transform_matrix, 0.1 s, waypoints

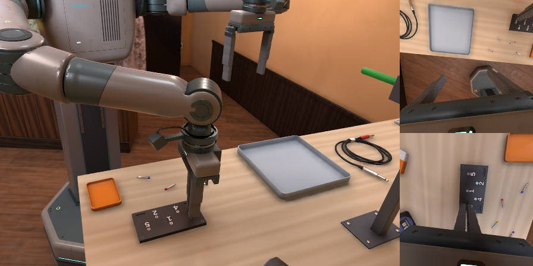R 731 -36 34, 0 0 -100, -95 33 0, 5. L 538 272 246, 0 0 -100, 0 -100 0, 128. Camera 1105 -337 499, -68 55 -49, 60 80 7
right matrix: -0.326 -0.945 -0.001 0.731 -0.945 0.326 -0.004 -0.036 0.004 0.000 -1.000 0.034; gripper: 0.005
left matrix: 1.000 0.003 -0.002 0.538 0.003 -1.000 -0.002 0.272 -0.002 0.002 -1.000 0.246; gripper: 0.128

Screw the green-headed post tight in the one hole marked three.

right matrix: -0.910 -0.414 -0.004 0.731 -0.414 0.910 -0.003 -0.035 0.006 -0.001 -1.000 0.031; gripper: 0.000
left matrix: 1.000 0.003 -0.002 0.538 0.003 -1.000 -0.001 0.272 -0.002 0.001 -1.000 0.245
